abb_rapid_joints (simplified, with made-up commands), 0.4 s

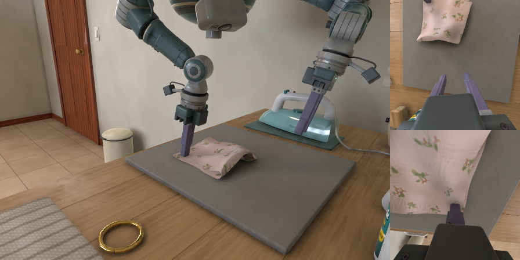R joints 62 8 -113 67 -104 65 -159, 282 -82 29, -12 -13 -98, 74 -68 0, 0. L joints 54 47 -74 84 -99 67 84, 360 193 127, 1 -27 -96, -80 57 -17, 40. Torso joints 689. Camera 922 -82 318, -94 4 -33, 3 100 2
T_ROB_R: MoveAbsJ [61.7,8.4,-113.5,66.6,-104.5,65.0,-159.5], v10, fine, tool0;
T_ROB_R: g_MoveTo 0.0;
T_ROB_L: MoveAbsJ [53.9,47.5,-73.7,83.5,-99.3,67.4,84.5], v10, fine, tool0;
T_ROB_L: g_MoveTo 40.2;
Set_torso [688.7];

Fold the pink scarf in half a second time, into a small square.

T_ROB_R: MoveAbsJ [61.7,10.7,-114.1,70.5,-106.0,64.3,-155.0], v40, fine, tool0;
T_ROB_L: MoveAbsJ [54.0,47.6,-73.7,83.8,-99.3,67.5,84.6], v10, fine, tool0;
